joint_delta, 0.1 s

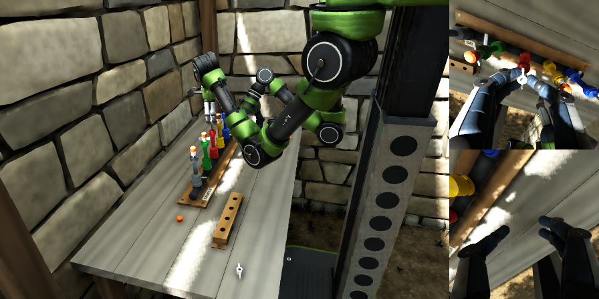R joints 12 -13 142 36 -104 135, 367 -219 923, 1 0 -100, -64 -77 0, 48, tips 0 -33 145, 12 32 146, -12 32 146. L joints -33 29 109 25 -106 151, 497 -93 1020, -1 4 -100, 26 -97 -4, 6, tips 0 12 145, 12 -11 147, -12 -11 147. Torso joints 591. Base. Camera 133 889 1476, 27 -83 -50, -96 -28 -5

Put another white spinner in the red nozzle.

R500500500500500500501t500501500i500500500m500501500 L500485493498521490494t500492496i500506497m500507497 B500500500
